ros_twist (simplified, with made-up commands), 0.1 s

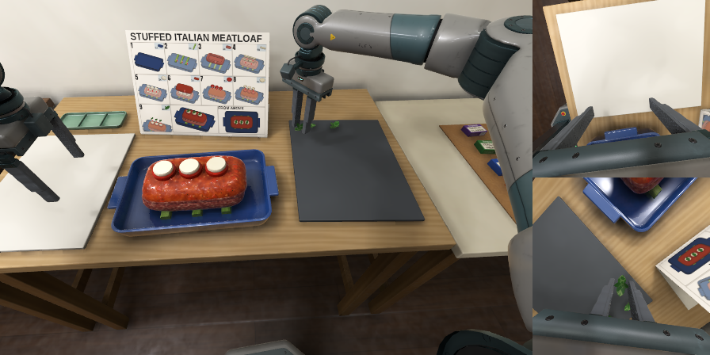R 702 -201 86, 0 0 -100, 85 53 0, 31. L 595 401 98, 0 0 -100, 100 -8 0, 128. Base. Head -9 49. Camera 133 -11 548, 64 -10 -76, -15 -99 0

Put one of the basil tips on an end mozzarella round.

right_twist: {linear: {x: -0.085, y: 0.231, z: 0.047}, angular: {x: -0.01, y: -0.01, z: 0.37}}
right_gripper: {position: 0.028}
left_twist: {linear: {x: 0.000, y: 0.000, z: 0.000}, angular: {x: 0.00, y: 0.00, z: 0.00}}
left_gripper: {position: 0.128}
cmd_vel: {linear: {x: 0.000, y: 0.000}, angular: {z: 0.00}}
head: {pan: 0.00, tilt: 0.00}
